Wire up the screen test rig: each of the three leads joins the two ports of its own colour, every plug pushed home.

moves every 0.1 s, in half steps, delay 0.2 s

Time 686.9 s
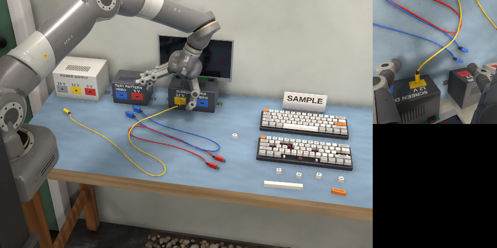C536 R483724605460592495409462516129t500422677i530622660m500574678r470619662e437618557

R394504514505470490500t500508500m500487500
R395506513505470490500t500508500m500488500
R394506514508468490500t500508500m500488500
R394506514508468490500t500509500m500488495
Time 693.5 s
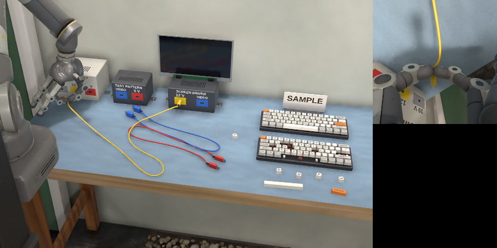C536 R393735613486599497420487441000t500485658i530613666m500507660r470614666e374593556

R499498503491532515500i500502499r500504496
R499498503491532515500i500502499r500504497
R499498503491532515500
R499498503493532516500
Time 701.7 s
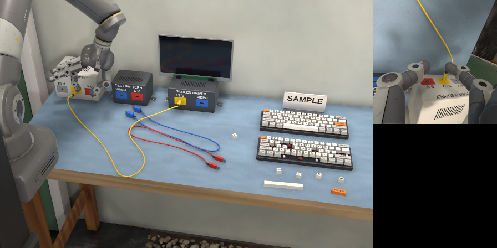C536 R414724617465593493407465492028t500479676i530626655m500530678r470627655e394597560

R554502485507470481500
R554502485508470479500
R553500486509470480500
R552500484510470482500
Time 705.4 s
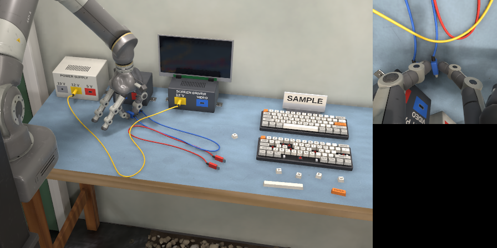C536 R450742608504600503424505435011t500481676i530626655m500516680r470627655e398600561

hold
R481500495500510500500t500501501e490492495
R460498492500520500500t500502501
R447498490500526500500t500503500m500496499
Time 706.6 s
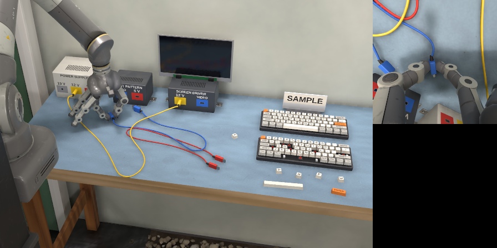C536 R431742605505600503405506468006t500480676i530626655m500509681r470627655e383596559

hold
Rt500501501m500509500
Rt500502501m500514503
Rm500520505
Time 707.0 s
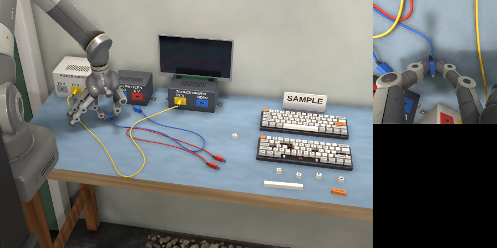C536 R430741604505600502405505470006t500479676i530626655m500508682r470627655e382596559

Rt500503500m500520505
R499506498t500503499m500520504
Rt500500499m500521504
Rm500521504
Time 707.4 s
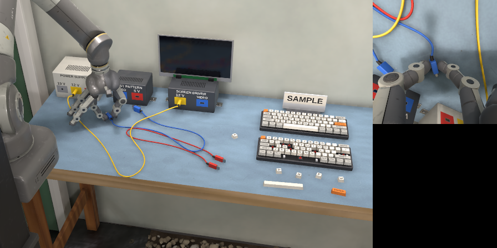C536 R431741605505600502405505470012t500480677i530626655m500516682r470627655e382596559

Rt500498500m500521504
Rm500521503
Rm500521503
Rm500521503
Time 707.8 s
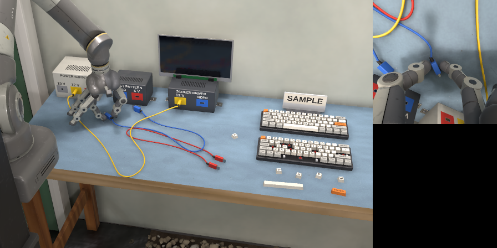C536 R431741605505600502405505470017t500480676i530626655m500520683r470627655e382596559

Rm500521503
Rm500521503
R496496498
R496476498m500521502
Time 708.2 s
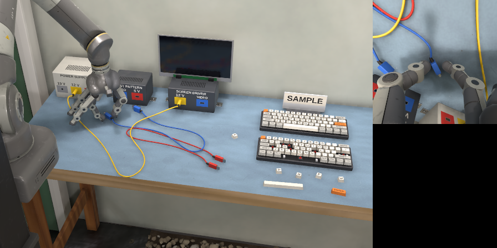C536 R431741605504600502405505470022t500480676i530626655m500525683r470627655e382596559

R516460507500502500500m500521500
R538454516500510504500m500521499
R562468528501516509500m500521498
R580486535502520511500m500521497
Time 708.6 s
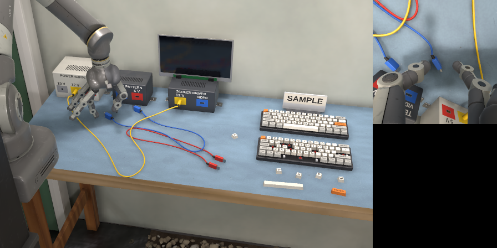C536 R433735605504600502404504471047t500480676i530626655m500550685r470627655e382594557

R585496534502522511500m500521496e575528519
R578498531504520510500m500521495
R562496525504516510500m500521493
R545498519504512507500m500520492
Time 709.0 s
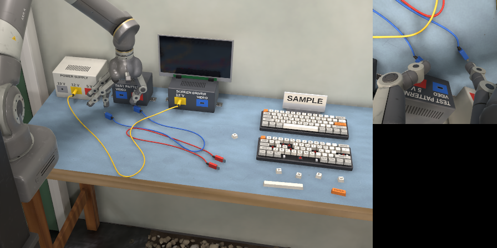C536 R449731613496600503401497487074t500480676i530626655m500577682r470627655e394597560

R526500512504508502500m500520491
Rm500519490
R500500500m500519489
Rm500518487
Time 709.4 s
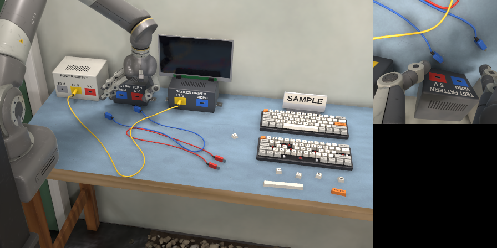C536 R458731616492600505400493495098t500480676i530626655m500601673r470627655e404602562

Rm500515488
R500514504m500511491
R501534509
R502542511
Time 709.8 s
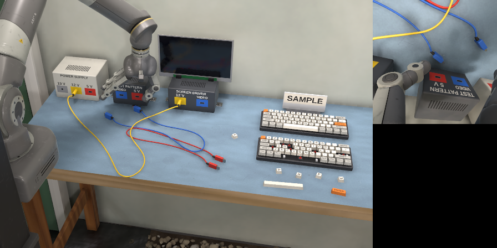C536 R458731616493600505400493495119t500480676i530626655m500622659r470627655e404601562

R501536506
R500528500
R502522499500500500500t500501499
R497516495
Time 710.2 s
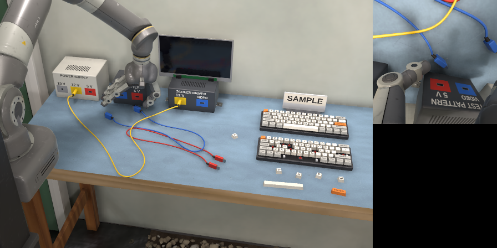C536 R458740618493600505400493495124t500480676i530626655m500627655r470627655e405607565

R490508487
R485504479t500504497
R484502477t500507495
R485502479t500507494
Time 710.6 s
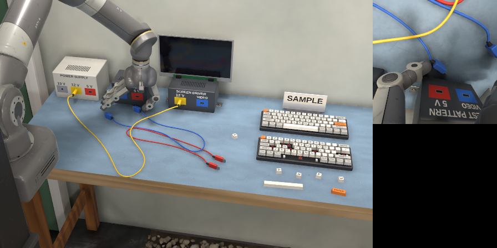C536 R457742616493600505400493495122t500481674i530626655m500627655r470627655e405608565

R484500482t500503497
R481498481t500497502
R481498481t500494505
R484500482t500494505
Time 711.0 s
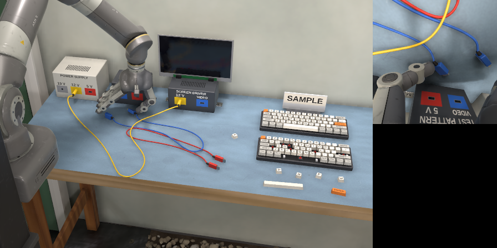C536 R453743612493600505400493495116t500487670i530626655m500627655r470627655e403605564

R484500482t500493505
R486494485
R489488490t500498502
R496472498497494499500t500502499
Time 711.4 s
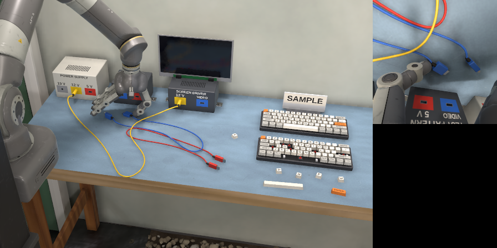C536 R450742608493600505400493495123t500480675i530626655m500627655r470627655e401602562

R501452506496488498500
R500442512494482494500
R498444513491476494500
R499462510494480494500
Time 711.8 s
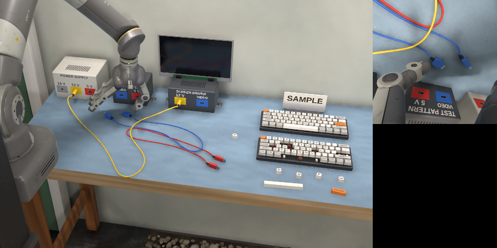C536 R449734608494600503401494488123t500480675i530626655m500627655r470627655e398598560

R500486504
hold
hold
Rt500494501m500496503
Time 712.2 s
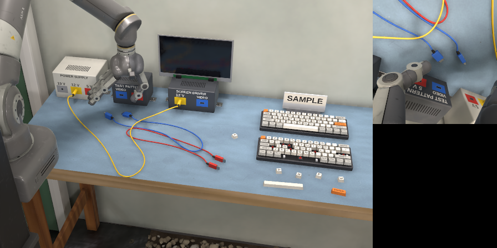C536 R449727609497600499403497478122t500481675i530626655m500627655r470627655e394596559

Rt500468506i500499501m500484513r500499501
Rt500455505m500477516
Rt500444502m500475516r500498501
Rt500454498i500499501m500480511r500499501
Rt500469496m500487506
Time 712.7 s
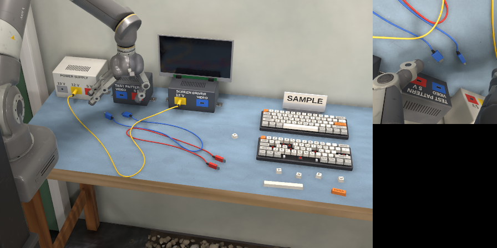C536 R449728609497600499403497478132t500458680i530626656m500613666r470626656e394596559

Rt500483496m500492503
Rt500490497m500496502
hold
Rt500498498m500496501
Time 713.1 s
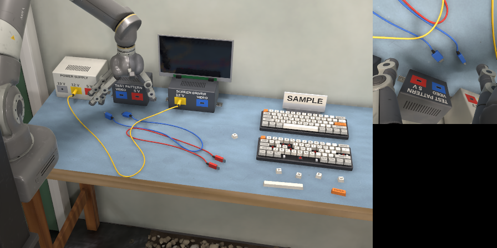C536 R449728609497600499403497478152t500414678i530625656m500593677r470625656e394596559

R498502501501490502500t500509499m500488500
R496504500501478502500t500511499m500488500
R494504501503472501500t500510499m500489499e515494493
R494506501504470502500t500509499m500489500
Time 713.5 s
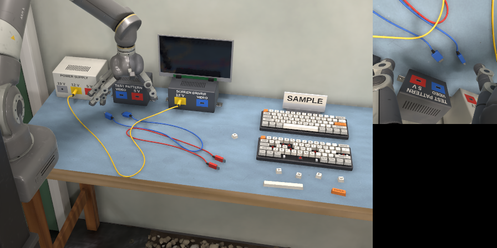C536 R448728609497600500403496475152t500411677i530625656m500586678r470625657e394596559

R495506503504470502500t500508500m500488500
R495506503502470503500t500507500m500488500
R494506501501468502500t500507500m500488500
R494506501503468501500t500507500m500488500
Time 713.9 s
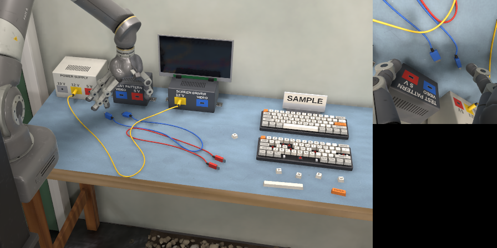C536 R447729610495600501412496453124t500423676i530625656m500571678r470625657e397595558

R494506501504470502500t500507499m500488500
R494506501502470503500t500508499m500488500
R495506503502472503500t500509500m500488497
R496506505502476503500t500509500m500488492
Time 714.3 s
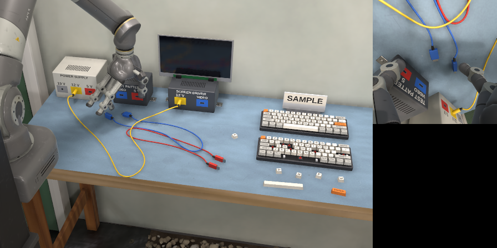C536 R446730610494600501426496433102t500431676i530625656m500556678r470625657e400595557

R496504505501484502500t500509500m500487486
Rt500509500m500488485
Rt500509500m500489490
Rt500511493m500490495
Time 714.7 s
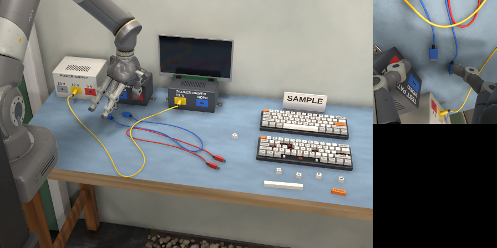C536 R445732611492600501439496421074t500442676i530625656m500540670r470625657e402595557

Rt500512489m500494499
Rt500512485m500495500
Rt500512487m500495500
Rt500510492
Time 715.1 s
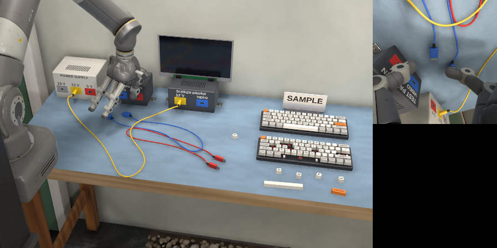C536 R445732611491600501439495421049t500455671i530625656m500528660r470625657e402595557

Rt500507496
Rt500505499
Rt500505500
Rt500503501m500499500
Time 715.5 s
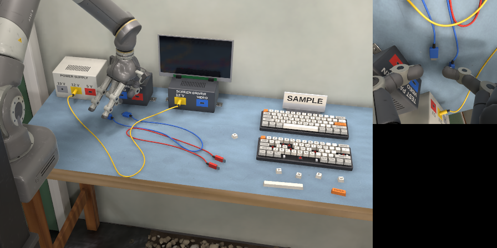C536 R445732611491600501439495421031t500468657i530625656m500523660r470625657e402595557

Rt500505499i500497503m500494498r500497503
Rt500501500i500500501m500499500r500499500
Rt500504499i500497503m500494498r500497502
Rt500501501i500501499m500503501r500501499
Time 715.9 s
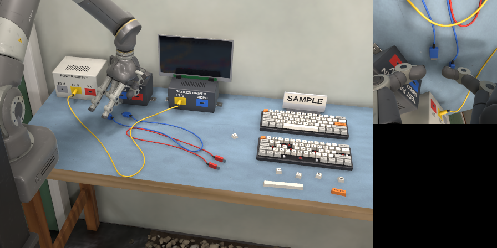C536 R445732611491600501439495421025t500473658i530625657m500521660r470625657e402595557

Rr500505496
Rr500505496
Ri500503497r500503497
hold
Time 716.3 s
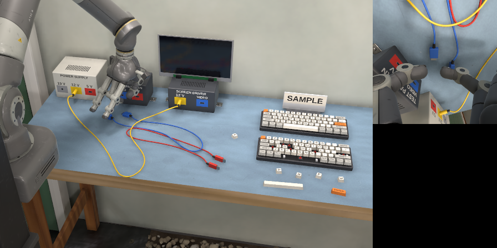C536 R445732611491600501439495421022t500475658i530622659m500521660r470621660e402595557

R503506498r500501499
R516526488r500504497
R527546479i500504496
R527556479500498500500r500502498
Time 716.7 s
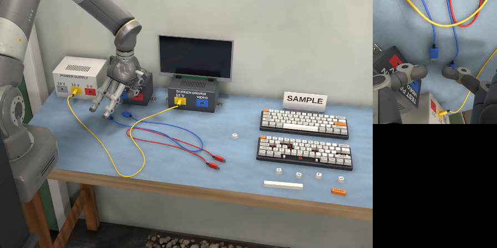C536 R445732611492600501439495421024t500475658i530622659m500522660r470622660e402595558

R518552484
R507538493
R502526499
R500518500
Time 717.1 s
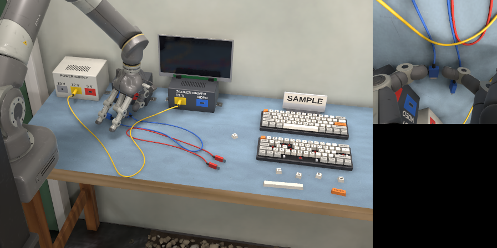C536 R450743607491600500440495420024t500475658i530622659m500522660r470625657e407601561

R500512500
hold
hold
Rt500500501i500503498m500498500
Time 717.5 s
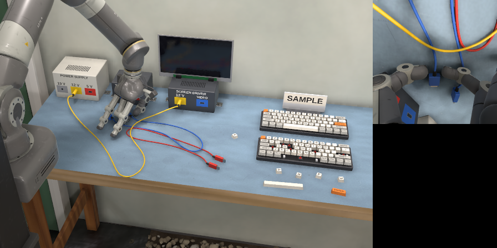C536 R451747607492600501440496420023t500476657i530622659m500522660r470625657e408604562

Rt500504501m500495500
hold
Rm500495500
Rt500503501m500495500
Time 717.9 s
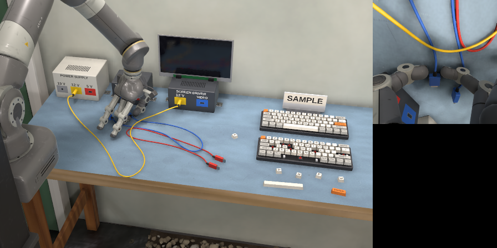C536 R451747607492600501440496420019t500477657i530624658m500520660r470625657e408604562

Rm500495500
Rt500503501m500495500
Rt500503501m500495500
Rt500504501m500495500
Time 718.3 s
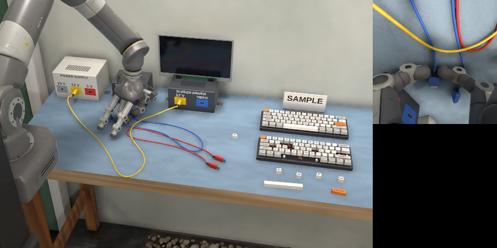C536 R451747607492600501440496420010t500480657i530625657m500514660r470625657e408604562

Rt500504501m500495500
Rt500504501m500495500
Rt500504498i500498501m500492496r500498502
Rt500512493i500494505m500480487r500494505
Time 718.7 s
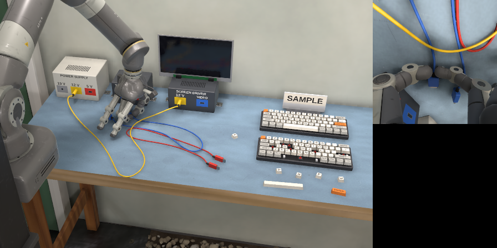C536 R451747607492600501440496420003t500484658i530625657m500510660r470625657e408604562

Rt500519488i500493506m500470477r500493506
Rt500519488i500492506m500470476r500493506
Ri500492506m500470477r500492506
Ri500492506r500492506
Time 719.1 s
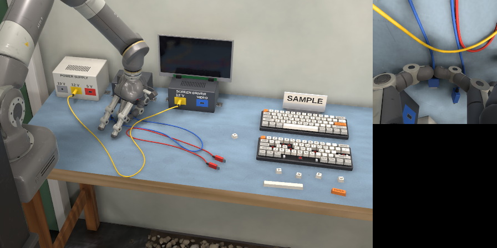C536 R451748606492600501440496420000t500486656i530619662m500507659r470619662e408604562

Ri500492505r500492506
Ri500492505r500492505
hold
Ri500492505r500496503
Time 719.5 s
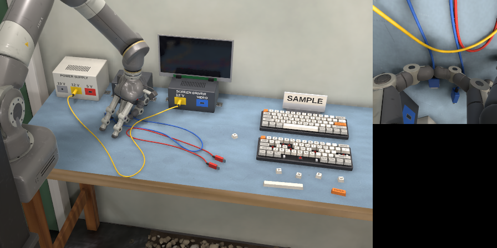C536 R450748606491600500440495420000t500486656i530614665m500507659r470611668e408604562

Ri500492505r500493504
R501496502
R501484502i500492505r500499501
R501472502i500492505
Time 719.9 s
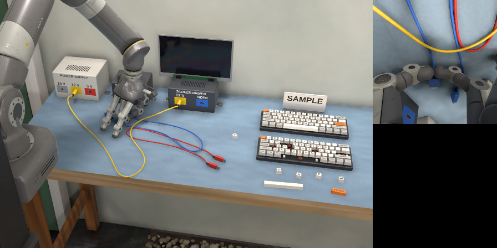C536 R450747606491600499440494420000t500486656i530610667m500507659r470605672e408604562

R500458500i500493504
R504442500502504499500t500515491i500492504m500475482r500503498e492462476
R512432497499508498500t500512494i500491504m500479487r500499500e495460473
R531440490499516498500t500509496i500492504m500484491e499470479
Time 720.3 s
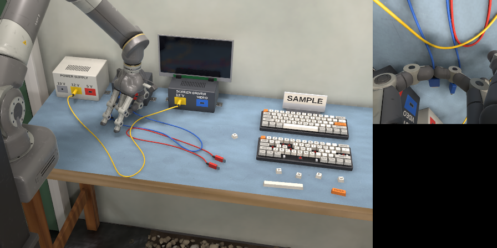C536 R451740606492600501439495421000t500486656i530602672m500507659r470605672e407600560

R551456487499526498500t500510495m500482489r500502499e507486489
R562472485496534498500t500513493i500497502m500479486r500506496e516498495
R563480484496534498500t500515491i500499501m500476483r500508495
R560486484499534498500t500517490m500473480
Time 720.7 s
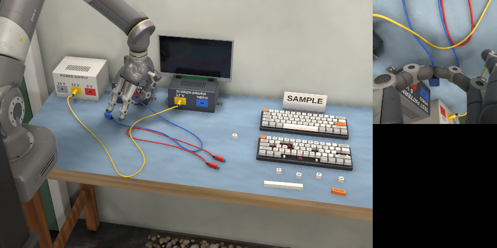C536 R461728604494600501425496434000t500485657i530593677m500507660r470602674e408594555

R562488483498534497500t500518488i500501500m500470477
R562492483496534498500t500519487m500469475
R563498484496534498500
R563502484496534498500m500469476
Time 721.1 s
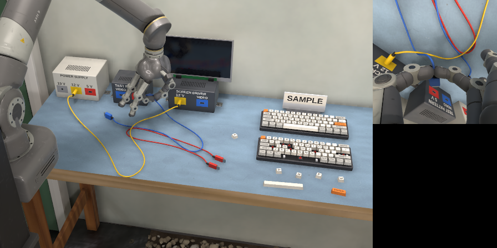C536 R473725600495600501412496453000t500486657i530594677m500507660r470604673e411595555

R562508483496534498500t500519488
R562512483499534498500
R562518483499534498500t500516491i500501499m500474481
R563522484496534498500t500514492i500502499m500477483r500505497
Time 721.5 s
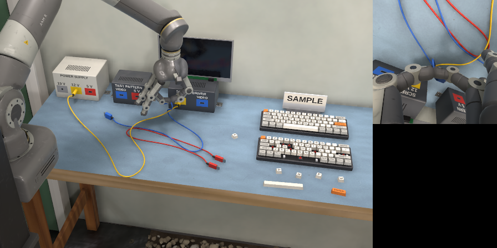C536 R487726597496600499402496478000t500488656i530594677m500504658r470604673e417601557

R563524484496532498500t500512493i500504498m500479486r500506496
R562526485497532499500t500511494i500506497m500482488r500507495
R560528486497532499500t500508496i500507496m500485491r500506496
R543532497499524498500t500506497i500508496m500489493r500507495
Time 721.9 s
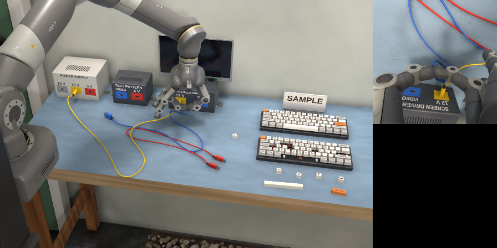C536 R501731593497600497400497505000t500489656i530597675m500504659r470607671e426609559

R521536511t500505498i500509495m500492495r500508494
R506526513t500503499i500509495m500495497r500507495
R500512504500500500500i500508495r500507495
Ri500506496
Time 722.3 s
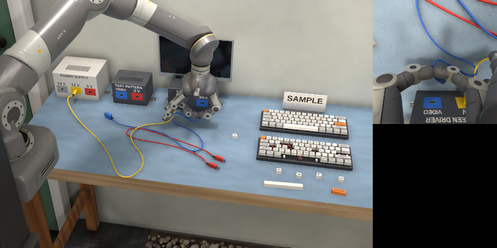C536 R509738593496600497402497518000t500488658i530606670m500505660r470612668e433619560

hold
Ri500503498r500504496
Ri500513489r500509492
hold
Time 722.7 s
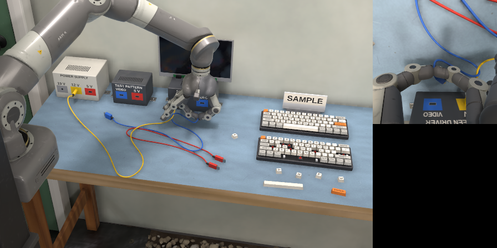C536 R509739593496600497402497519000t500487658i530613666m500506661r470618663e434620560

hold
hold
hold
hold
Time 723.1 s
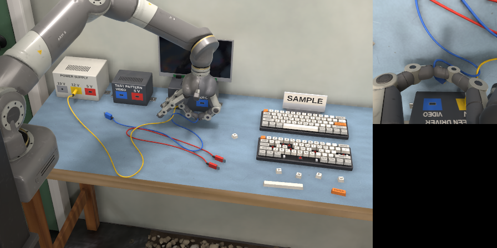C536 R509739593496600497402497519000t500487658i530626656m500506661r470626656e434620560

hold
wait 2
R515504491503510498500
R528508480507520496500
R531512474510522496500e521494485
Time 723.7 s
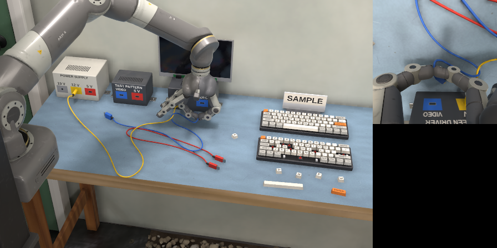C536 R509739593496600497402497519000t500487659i530626655m500506661r470626656e434620560

R527512479510520496500e519494486
R519512486505514497500e514500492
R512514493
R506516494
